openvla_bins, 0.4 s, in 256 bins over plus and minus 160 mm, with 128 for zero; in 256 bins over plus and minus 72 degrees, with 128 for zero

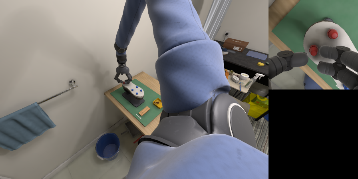R -95 -64 1028, 0 71 70, 100 3 -4, 16, tips 0 -20 158, 15 19 161, -15 18 160. Base. Head -50 44. Camera 847, 0 -72 -70

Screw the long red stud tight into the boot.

133 127 129 128 75 76 27 128 128 128 128 128 128 128 128 128 128 128 128 128 128
